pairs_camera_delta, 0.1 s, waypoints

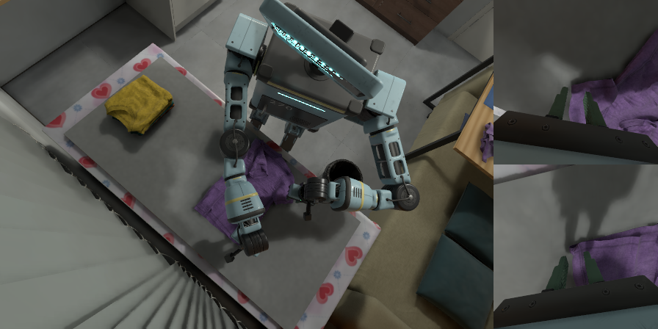R -19 288 1012, -20 24 95, -76 -65 0, 30. L 191 141 1090, -21 27 94, -94 -33 -12, 30. Base. Camera 1086, 16 -29 -95

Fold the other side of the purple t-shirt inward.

R: position x=-2 y=+4 z=+10 rotation rx=-0.2 ry=+0.2 rz=-0.6 | L: position x=-3 y=+3 z=+11 rotation rx=+0.2 ry=-0.4 rz=-1.2 | base forward=+0 left=+0 turn_left=+0.0
